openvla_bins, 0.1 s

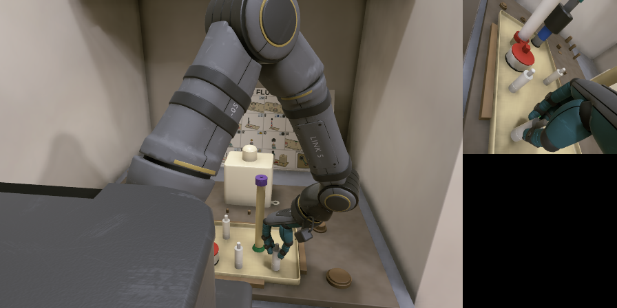R 92 201 698, -2 92 39, -69 -30 65, 11, tips 12 27 104, 18 50 106, 3 52 105. Base. Camera 541, 0 -92 -40

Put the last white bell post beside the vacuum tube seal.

128 128 128 128 128 128 0 128 128 128 128 128 128 128 128 128 128 128 128
